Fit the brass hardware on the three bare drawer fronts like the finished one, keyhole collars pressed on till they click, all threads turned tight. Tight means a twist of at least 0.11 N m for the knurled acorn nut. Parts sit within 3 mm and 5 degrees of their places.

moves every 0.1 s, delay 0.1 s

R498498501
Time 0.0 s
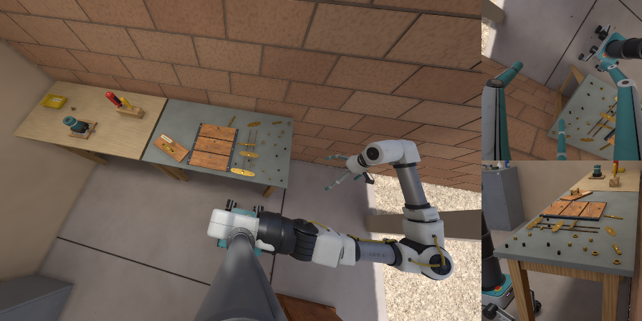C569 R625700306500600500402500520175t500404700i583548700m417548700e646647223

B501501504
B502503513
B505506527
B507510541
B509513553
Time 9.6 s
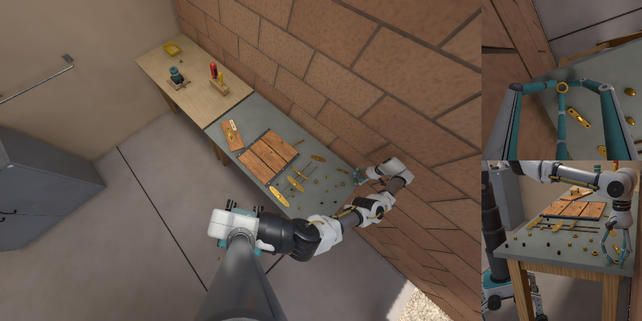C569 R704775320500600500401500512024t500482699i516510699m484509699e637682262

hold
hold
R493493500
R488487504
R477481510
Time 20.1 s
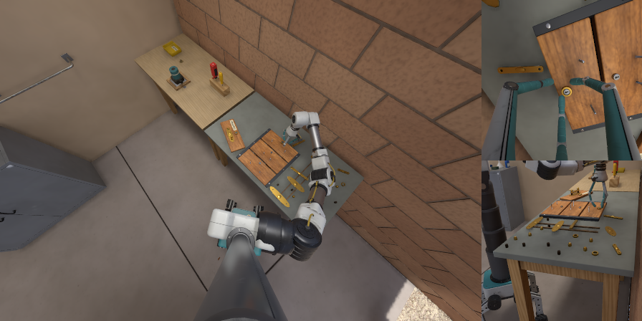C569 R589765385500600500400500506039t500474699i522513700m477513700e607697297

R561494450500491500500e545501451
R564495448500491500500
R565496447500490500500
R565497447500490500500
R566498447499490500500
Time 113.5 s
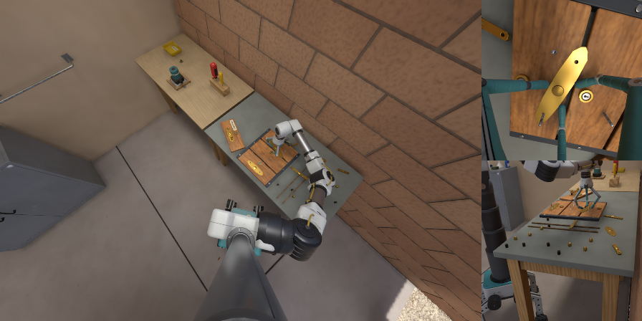C569 R566777379504600502410505456053t500467674i529517674m472517674e604699299

Ri500499500
hold
Rm499499501
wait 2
R498501499
R497503499t500501499i499500500m501499500
R497505499t500504499i496498499m504498499
R498506499t500506498i493496498m507496498
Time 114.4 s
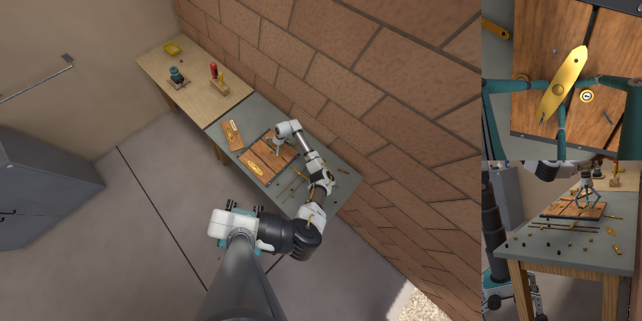C569 R565777379504600502411505456053t500467674i529516674m472516674e603699299

R499507498500500499500t500507497i491495497m509495497
R500508498t500506497i493496497m508496497
Rt500506497i495496497m505495497
Ri497495497
Rt500505497m502495498
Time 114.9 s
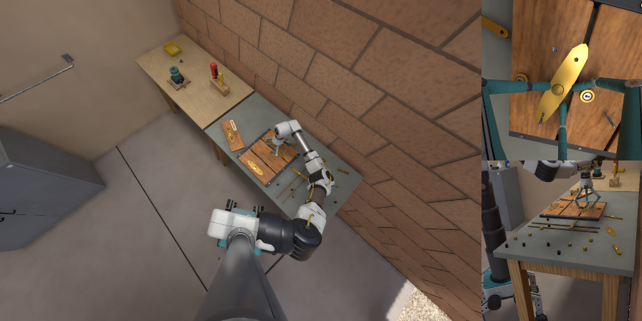C569 R565778380505600503411506456041t500471670i521515671m479515671e603700299

hold
Rt500510494i495492494m505492494
hold
hold
hold
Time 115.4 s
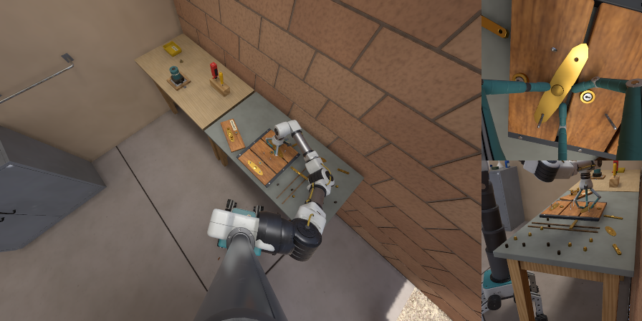C569 R565779380505600503411506455040t500471667i520514668m479515667e603700299

Ri497492497m503493497
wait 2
R500501498
R500499498
R500497498i498492497m502492497
R500496498
R500494498
R500493499
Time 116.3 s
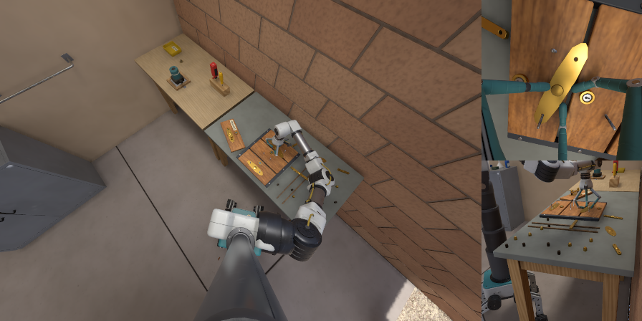C569 R565779379505600502411505455040t500470668i521514667m480514667e603700298

R500493499
hold
Ri498492498m501492498
hold
hold
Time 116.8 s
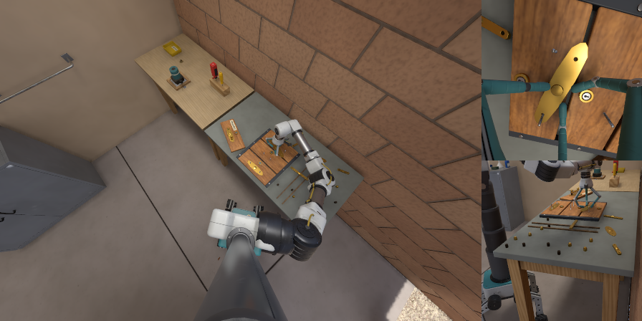C569 R565777379505600502411505455040t500470668i521514667m480514667e604699298

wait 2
R499498499
R498497499
hold
R498495500t500512495
R498494500
R499492500
R499492499
